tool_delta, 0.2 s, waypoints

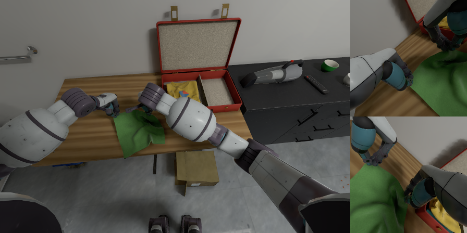R -145 638 467, 1 100 0, -35 0 94, 0, tips 21 41 153, 30 61 154, 6 58 153. L -315 637 450, -1 100 -1, -10 -1 -99, 0, tips 21 -45 152, 30 -58 153, 6 -60 154. Base. Head 0 56. Camera 727, 0 83 56, 100 0 0

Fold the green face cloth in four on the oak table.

R503505486500500498500t502514496i499492497m501497499 L493499487500500503501t501490497i499506497m500504497 B500500500
